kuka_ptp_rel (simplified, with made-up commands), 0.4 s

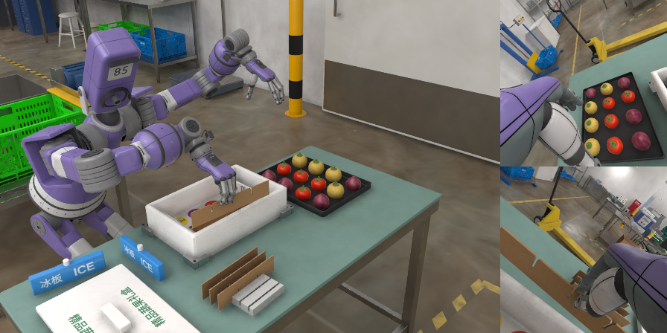R joints 140 29 -94 109 59 -92 92, 577 -61 166, 14 -5 -99, 96 -23 14, 0, tips 16 41 124, 21 53 125, 4 51 125, -13 49 121. L joints 134 76 -56 101 85 -99 23, 480 392 302, 0 0 -100, -100 0 0, 96, tips 15 12 123, 21 -106 124, 4 -106 125, -13 -107 122. Torso joints 300. Base. Camera 1219 -1127 905, -42 79 -46, 89 45 -4

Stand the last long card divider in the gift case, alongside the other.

R: PTP_REL {A1 1.02, A2 -8.11, A3 0.34, A4 9.86, A5 3.62, A6 -8.47, A7 15.08}
L: PTP_REL {A1 -0.06, A2 0.05, A3 -0.03, A4 0.05, A5 0.01, A6 0.07, A7 0.01}
